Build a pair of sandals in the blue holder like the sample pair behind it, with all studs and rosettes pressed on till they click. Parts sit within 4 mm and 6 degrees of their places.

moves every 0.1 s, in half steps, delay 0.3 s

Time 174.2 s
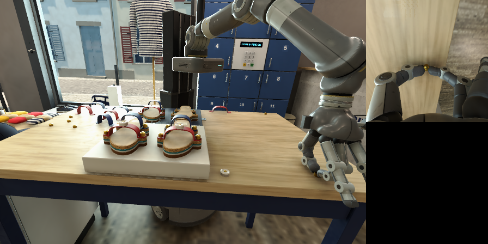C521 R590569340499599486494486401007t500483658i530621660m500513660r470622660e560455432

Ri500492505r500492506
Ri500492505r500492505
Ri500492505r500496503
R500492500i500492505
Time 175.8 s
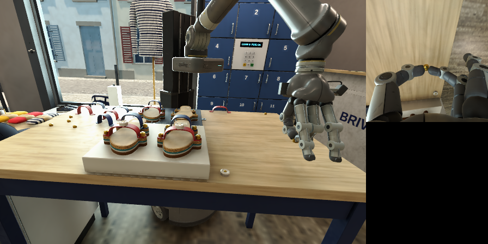C521 R575550358500599485494485401007t500483658i530595676m500513660r470602674e552419444

R428496580
R426498578
R424498576
R420498573
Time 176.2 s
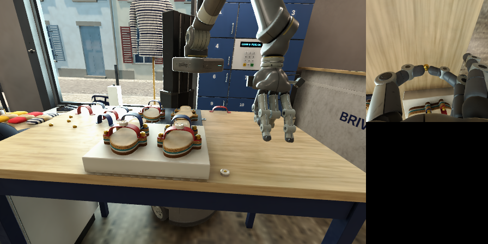C521 R560549376500599485494485401007t500483658i530595676m500513660r470602674e544406452

R417498571
R417498569
R417496567
R415496565
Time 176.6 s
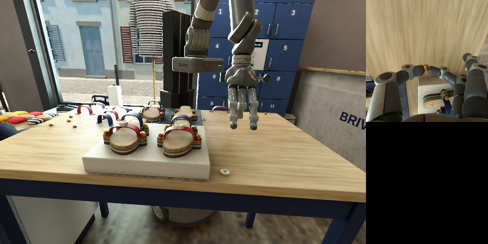C521 R542548393500599486494486401007t500483658i530595677m500513660r470602674e534397459

R411498563
R408498559
R408496555
R408498553
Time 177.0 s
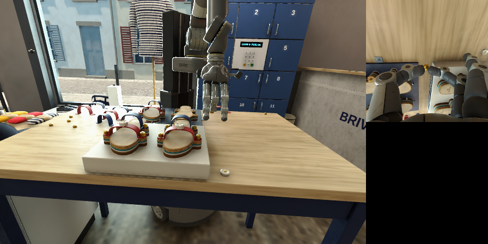C521 R523548408500599486494486401007t500483658i530595677m500513660r470602674e522392466

R406498554
R408498551
R410500549
R413504547502502500500
